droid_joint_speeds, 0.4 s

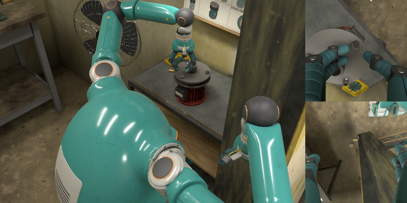R joints -46 97 115 134 -41 115 147, 182 -344 301, 0 0 -100, 0 100 0, 126, tips 0 -75 146, 12 74 147, -12 74 147. L joints 117 84 -78 117 -68 93 -158, 414 247 207, -1 0 -100, -81 59 1, 24, tips 0 21 145, 12 -19 147, -12 -21 146. Torso joints 439. Base. Camera -272 -660 1024, 38 64 -66, 85 -53 -3

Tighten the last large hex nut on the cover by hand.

[0.00, -0.01, -0.01, 0.01, -0.01, -0.01, -0.01, 0.00, 0.000, 0.000, 0.000, 0.000, 0.000, 0.000, 0.000, 0.000, 0.000, 0.13, 0.00, -0.21, -0.18, 0.00, -0.02, 1.78, 0.81, 0.000, 0.000, 0.000, 0.000, 0.000, 0.000, 0.000, 0.000, 0.000, 0.002, 0.000, 0.000, 0.000]
